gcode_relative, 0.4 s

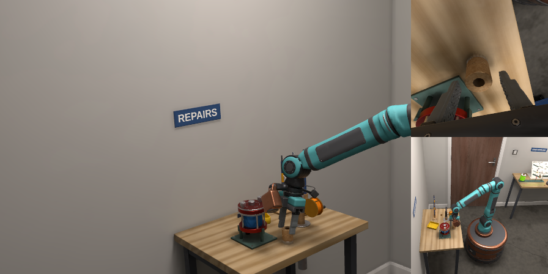R 457 274 59, 0 23 -97, -100 1 0, 60. Base. Camera -817 1087 722, 90 -37 -20, -40 -92 -8

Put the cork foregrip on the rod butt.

G91 G1 X0.2 Y1.0 Z-7.2
